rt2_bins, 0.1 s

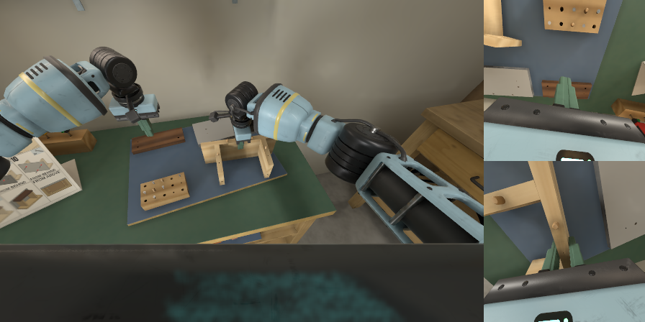R 580 7 110, 18 4 -98, 97 19 18, 18. L 543 297 197, 9 4 -100, -20 98 2, 0. Base. Head 0 50. Camera 97 0 583, 64 0 -77, 0 -100 0

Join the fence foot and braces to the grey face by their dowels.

0 129 128 141 128 128 128 253 128 128 128 128 128 128 255 128 128 128 128 128
